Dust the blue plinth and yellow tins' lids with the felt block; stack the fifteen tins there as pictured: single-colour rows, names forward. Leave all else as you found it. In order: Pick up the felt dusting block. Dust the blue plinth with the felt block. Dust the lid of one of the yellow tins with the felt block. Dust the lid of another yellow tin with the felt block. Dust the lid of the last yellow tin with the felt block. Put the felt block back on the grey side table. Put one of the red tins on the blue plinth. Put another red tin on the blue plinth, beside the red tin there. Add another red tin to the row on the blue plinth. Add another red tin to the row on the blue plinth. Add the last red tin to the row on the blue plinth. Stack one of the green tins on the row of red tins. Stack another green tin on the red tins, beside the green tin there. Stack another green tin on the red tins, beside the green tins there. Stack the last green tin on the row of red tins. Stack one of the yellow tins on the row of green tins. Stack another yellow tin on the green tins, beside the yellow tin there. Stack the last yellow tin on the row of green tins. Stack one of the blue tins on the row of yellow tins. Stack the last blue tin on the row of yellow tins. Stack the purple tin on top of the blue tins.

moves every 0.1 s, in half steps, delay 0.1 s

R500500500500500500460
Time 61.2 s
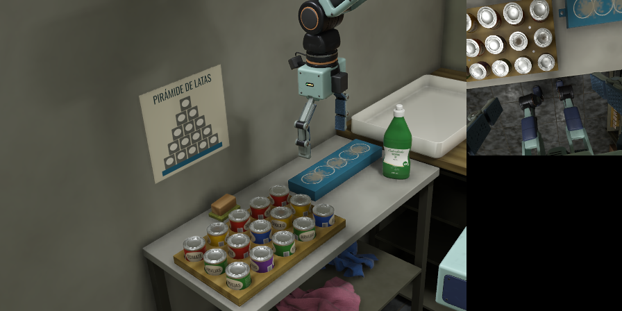C528 R535639521501600500563499577138e585524465

R490506504501500501460
R476514512501500504460
R453528523504500507460
R431542535507502510471
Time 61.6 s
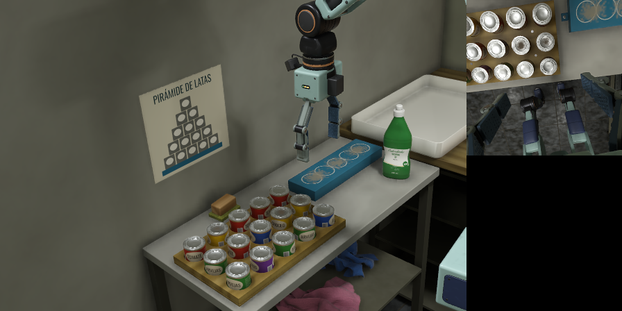C528 R532641522499600501563500577109e583525466

R414552540511502512500
R407556544512500513500
R403558545512500513500
R400560548512502516500
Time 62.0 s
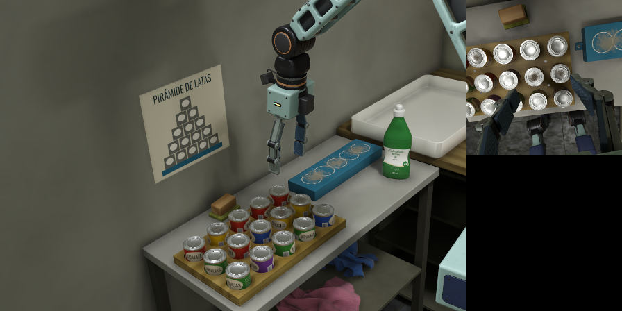C528 R513653531491599508564500577087e572531474

R400558548512502516500
R400558548512500516500
R404556544514500515500
R413552541512502513500
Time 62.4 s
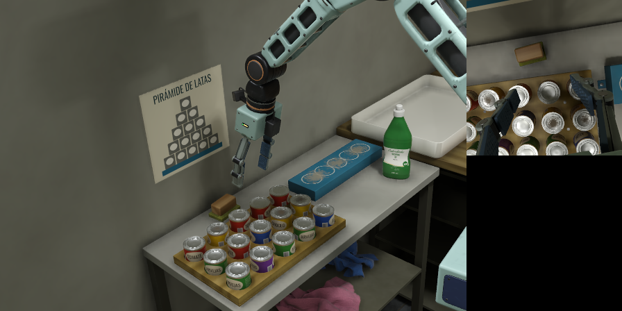C528 R492665541481597516564500576087e559543483

R430540533511500512500
R451526524507500510500
R473512512
R490504504503500503500
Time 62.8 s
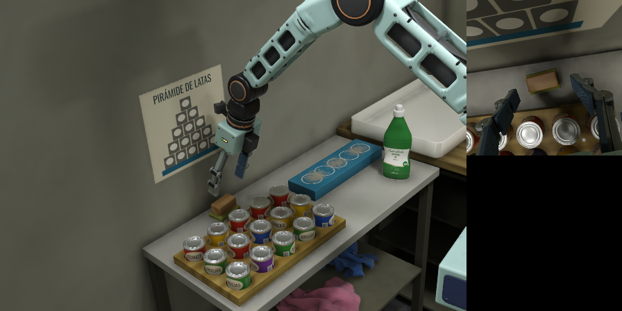C528 R478673547474594521565500576087e549553488

hold
R500500500
hold
R497508500
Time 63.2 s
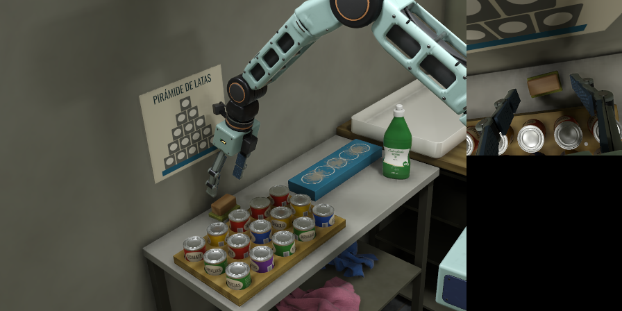C528 R478674548474594522565500576087e549554488

R492522500
R490536501500498500500
R493542501
R497538500
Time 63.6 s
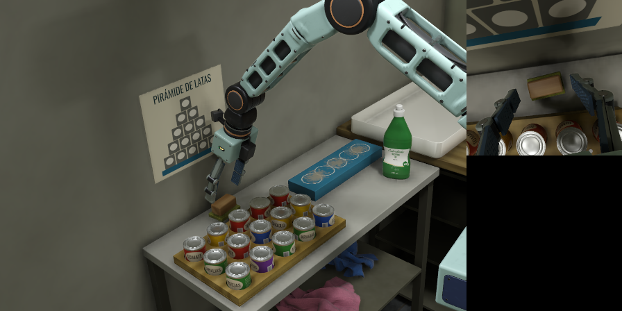C528 R476679548474594522564500577087e547557489

R499532499
R500522500
R501514501500500500463
R500508500
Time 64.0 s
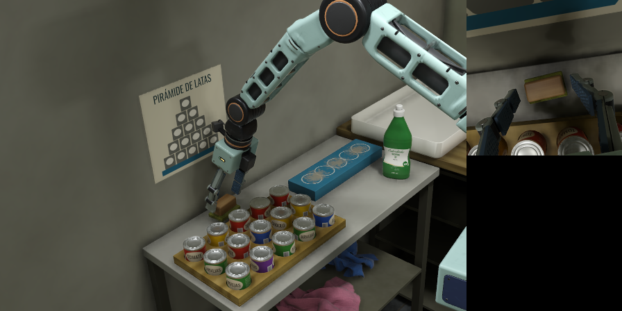C528 R476685548474594522564500577087e545561491

R500504500
hold
hold
R500496500
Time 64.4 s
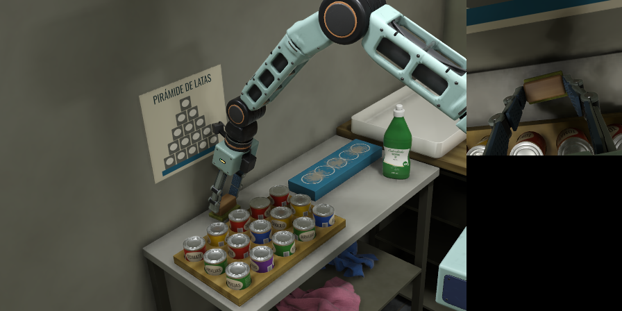C528 R476686548474594522564500577064e544562491

R500478500
R504458502500504500500
R520442506500518500500
R535438511500536500500
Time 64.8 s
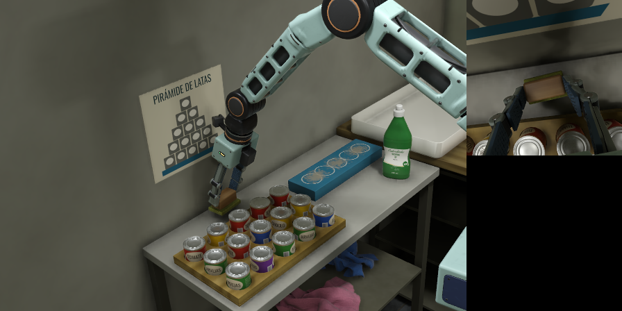C528 R477680548474594523566500575063e546559490

R551444516500550500500
R560454520500558500500
R566464520499562499500
R566468520500564497500
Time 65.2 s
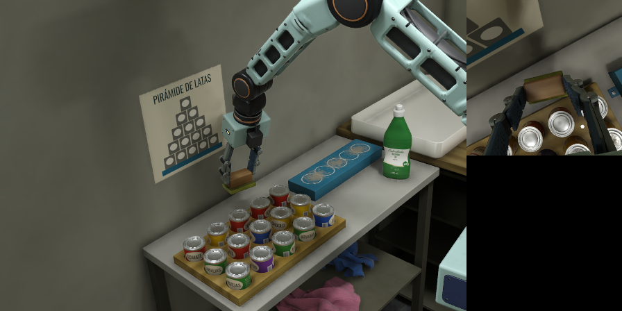C528 R488669552484594531590501544063e546551480

R566472520500564497500
R569478520501564499500
R570490522500564500500
R569500520500564500500
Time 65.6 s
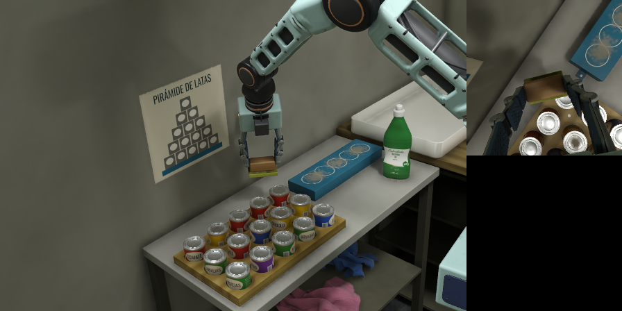C528 R503663556500594534600501498063e544550472

R570508522499564499500
R570514522499562499500
R570520522500562500500
R567526519501558499500
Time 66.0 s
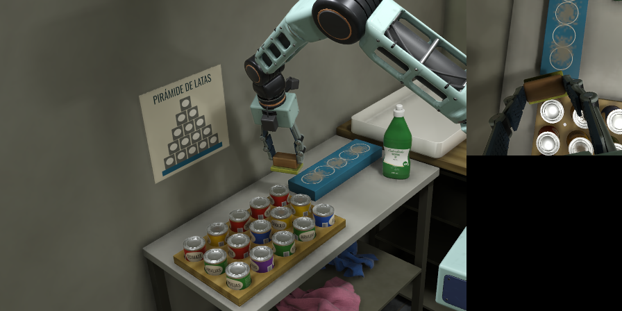C528 R518665561516594529588500452063e540554472

R553538516501546499500
R535550511500530500500
R518548505500514500500
R506540500
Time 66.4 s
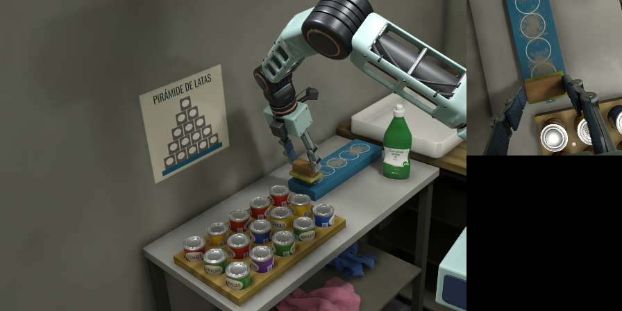C528 R529674564525594524569500428063e536562476

R499522499
R500508500500500500500
R499502501
hold
R501502504
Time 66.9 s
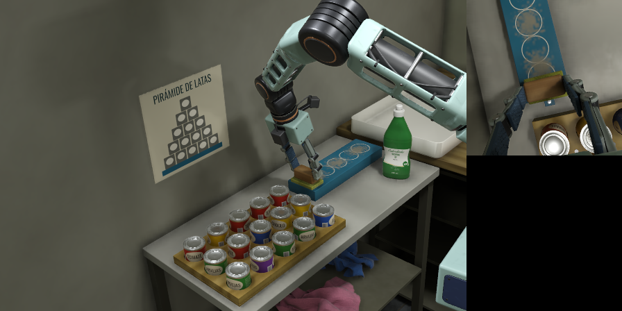C528 R529678564525594524568500427063e534565478

R512504516
R527504532
R547506549
R558506561
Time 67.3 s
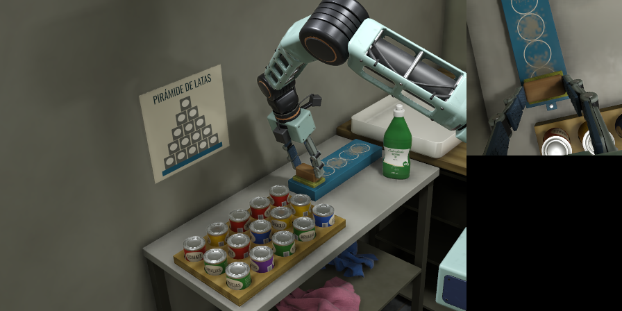C528 R531678567525594524569500427063e535565480

R568508566
R569508564
R572508564
R570508563
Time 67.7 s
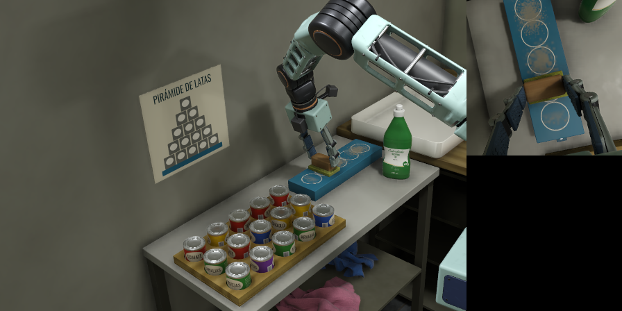C528 R544678580525594523569500427063e541567491

R573508563
R573510563
R572508564
R570510563
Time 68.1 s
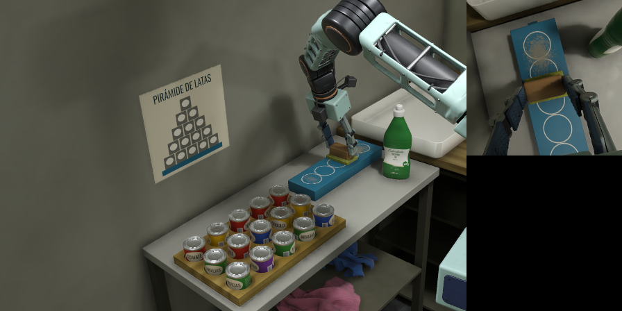C528 R558678593525594523568500427063e548569502

R572510561
R570510560
R561510544
R546510522
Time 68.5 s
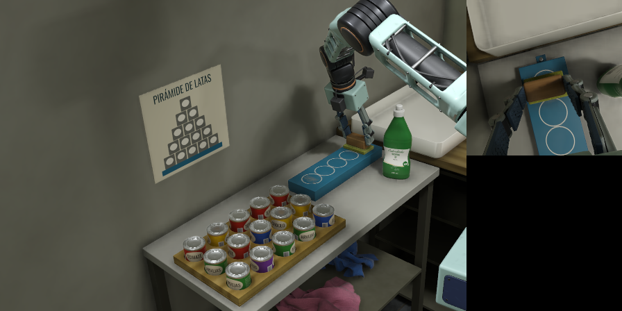C528 R572678607525594523568500427063e557574512

R520510495
R491510470
R462510448
R439510436
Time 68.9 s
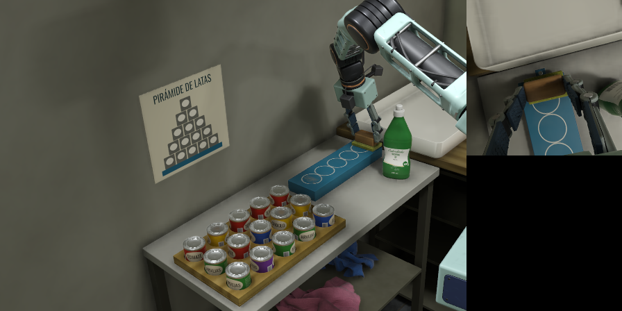C528 R576678607525594524569500427063e559573513

R428510433
R428510433
R428510433
R428510433
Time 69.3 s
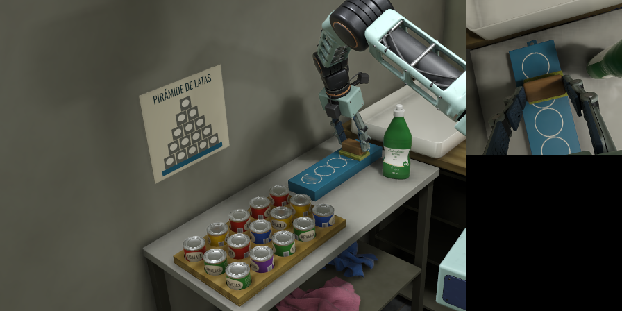C528 R564678594526594524569500428063e550568503

R428508433
R428508433
R430508434
R430508434
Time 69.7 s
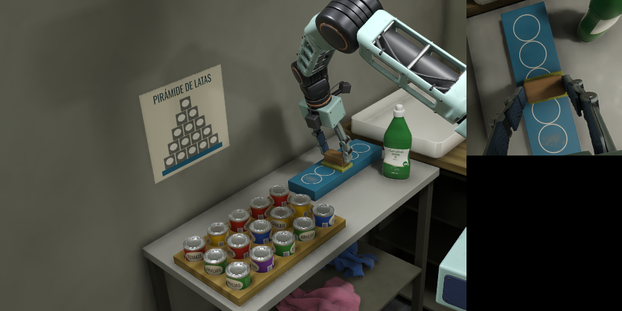C528 R549678581526594524569500428063e543565492

R428508433
R431508436
R445508448
R460508461
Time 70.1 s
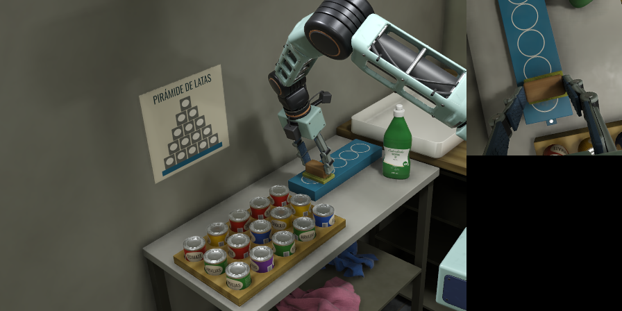C528 R535678568526594524569500428063e537564481

R478508477
hold
hold
hold
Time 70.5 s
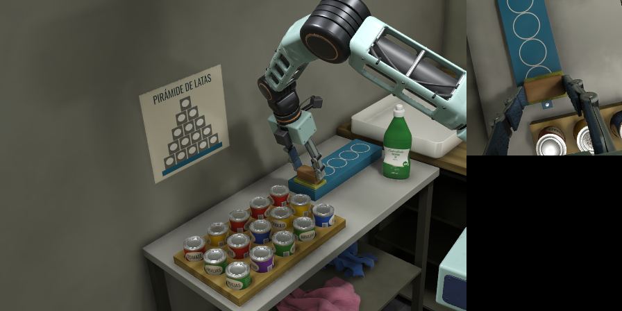C528 R531678563525594524569500427063e535564478

R495488489
R492474471
R489464439
R484468410
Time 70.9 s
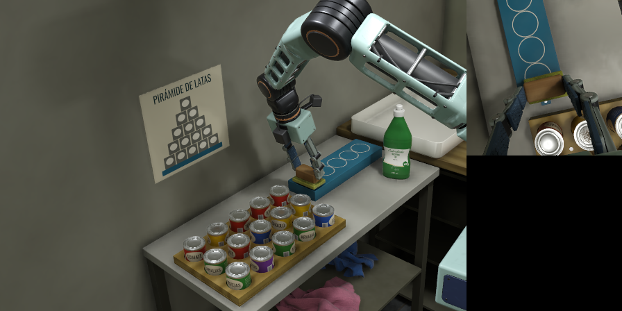C528 R530675561525594524569500427063e536561475

R481478405
R485494420
R491510450
R498520477
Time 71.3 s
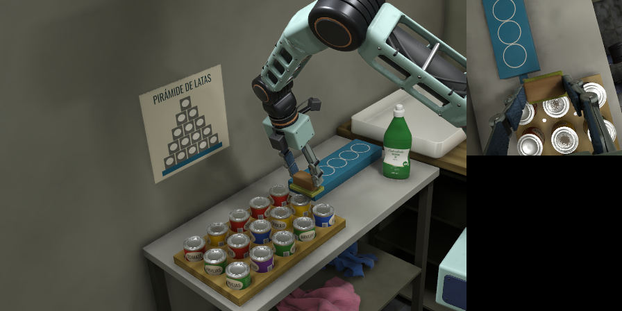C528 R526671542524594524569501428063e537553461

R499516493
hold
hold
R488510487
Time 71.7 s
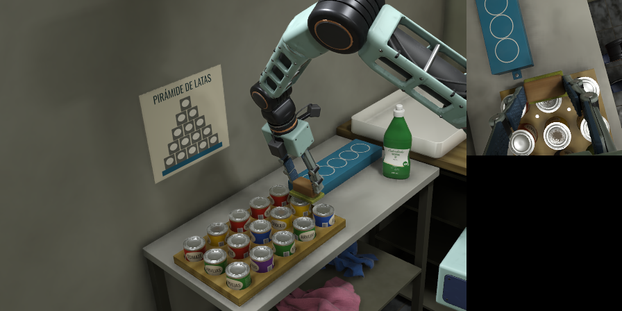C528 R526673539525594524569500427063e536554459

R475508477
R468508469
R472508474
R493510493
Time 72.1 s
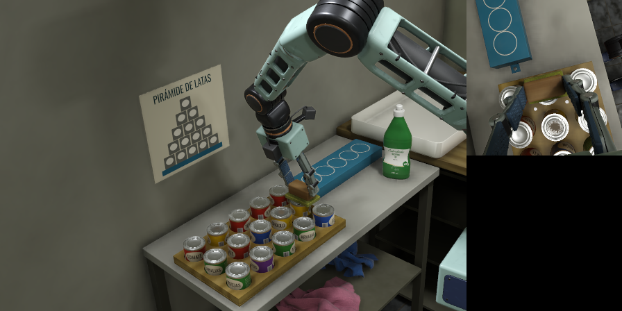C528 R522673536525594524569500427063e535555456

R512510513
R528510526
R529510525
R510510507
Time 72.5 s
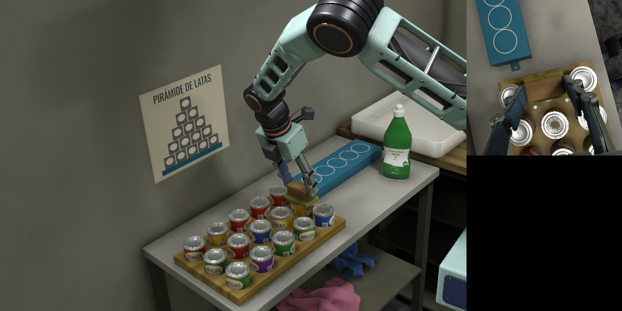C528 R523673537525594524569500427063e535554457

R489510488
R474510475
R470506471
R477492478
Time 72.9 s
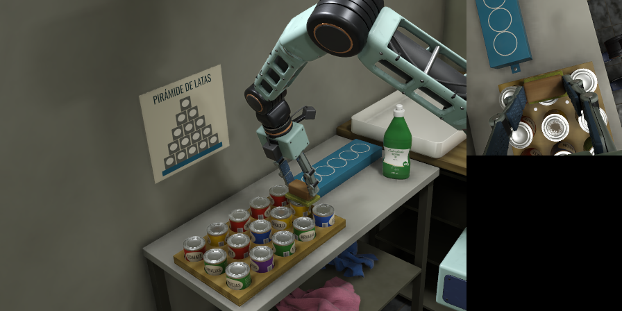C528 R523673536525594524569500427063e535555457

R483476483
R475478477
R461496465
R468518472
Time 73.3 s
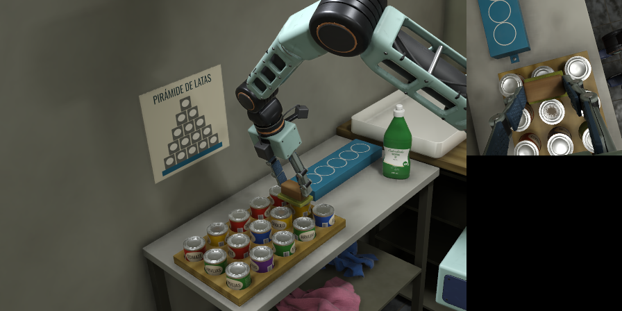C528 R518669531525594523569500427063e535553453

R483530485
R488522487
R478508480
R471508472
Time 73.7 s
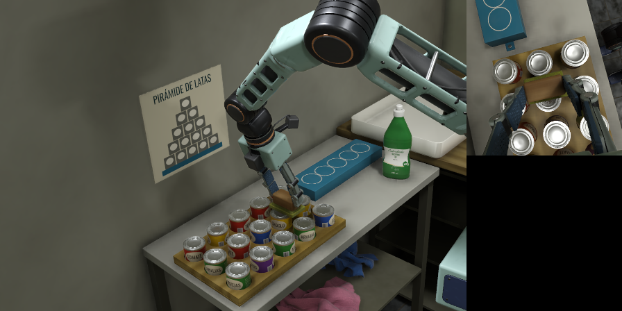C528 R513673526525594524569500427063e533556450

R471508472
R493508493
R514508515
R528508526
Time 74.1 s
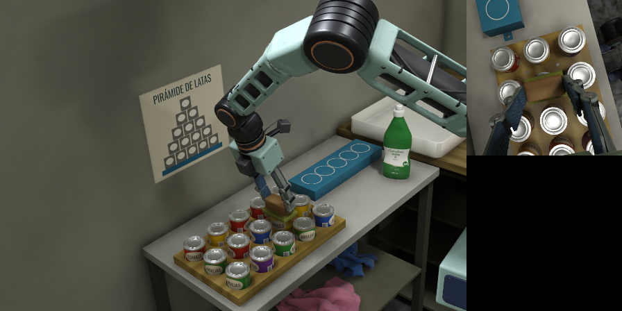C528 R508673523525594524569500427063e532557448

R529508525
R510510507
R488510487
R474508475
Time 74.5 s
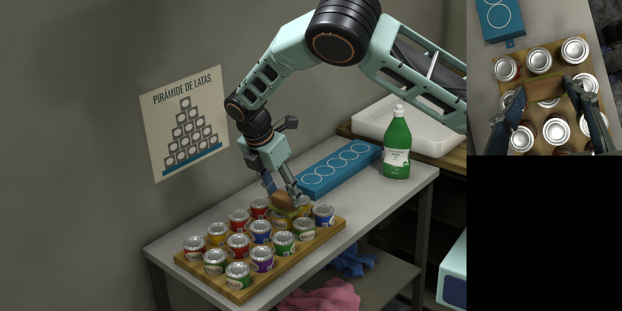C528 R512673526525594523569500427063e533556450

R471506472
R481494482
R480480491
R459472492
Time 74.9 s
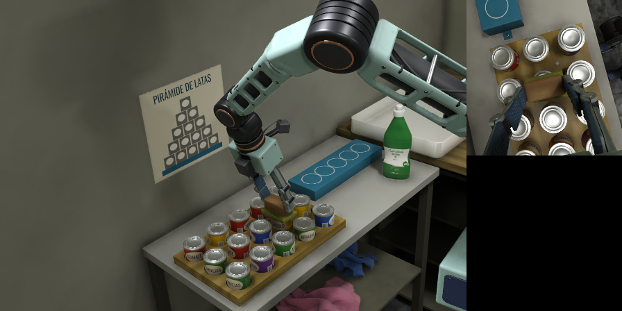C528 R507673522525594524569500427063e532557447

R431480488
R404492483
R392500481
R403510482
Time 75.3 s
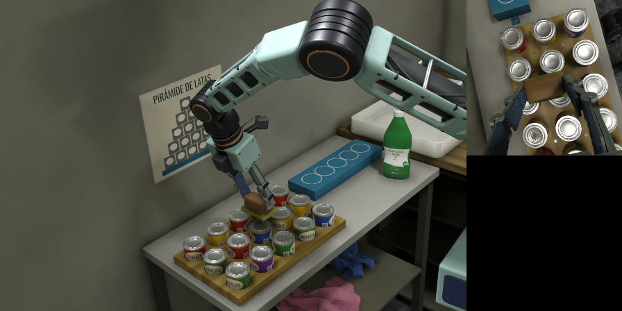C528 R493668519525594524568500427063e529562447

R423518485
R454524492
R480528497
R485518490
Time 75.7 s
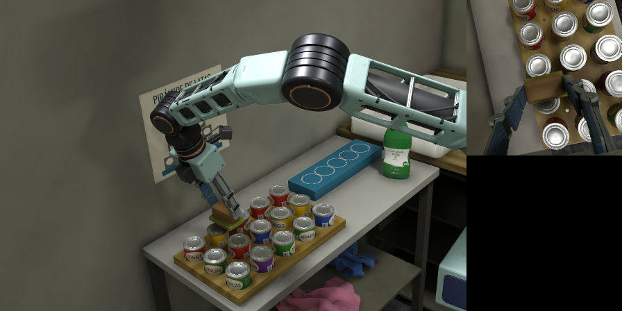C528 R477671516526594524568500427063e523573450

R477510478
R471510472
R474510472
R495510491
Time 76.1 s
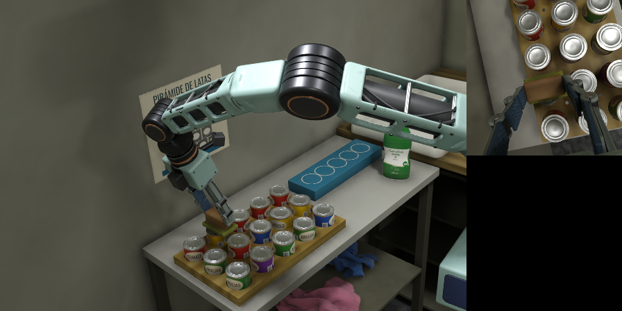C528 R473672513526594524569500427063e521576449

R514510512
R529510525
R529510528
R511510509
